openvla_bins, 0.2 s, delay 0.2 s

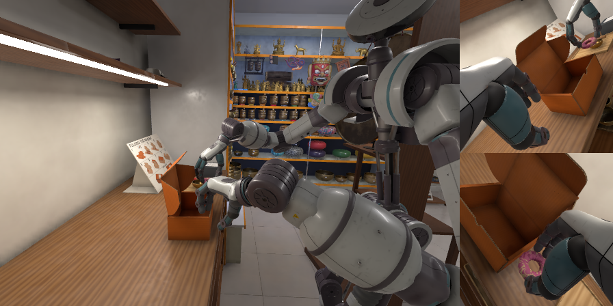R -86 111 1008, -3 97 23, -90 8 -44, 50, tips 22 31 153, 29 102 155, 6 100 155. L -44 175 617, -33 81 49, 63 57 -53, 50, tips 21 -23 153, 30 -93 155, 6 -93 154. Base. Camera 1316, 3 -98 -22

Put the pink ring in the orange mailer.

128 134 102 128 108 123 75 128 128 128 128 128 128 128 128 128 128 128 128 128 128 128 106 128 128 128 128 128 128 128 128 128 128 128 128
